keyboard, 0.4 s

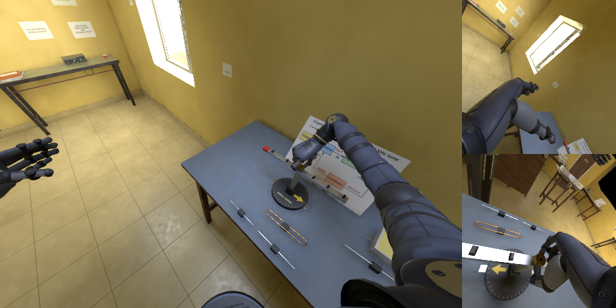R 291 557 461, 0 100 0, -93 0 -37, 12, tips 17 28 107, 18 64 108, 6 45 62, -10 43 56, -22 42 51. L -394 263 251, 79 11 60, 61 -4 -79, 96, tips 15 12 123, 21 -106 124, 4 -106 125, -13 -107 122, -28 -104 102. Base. Head -12 45. Camera 754, 0 71 70, 100 0 0

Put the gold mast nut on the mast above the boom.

R> d2 f1 w1 e32 x12
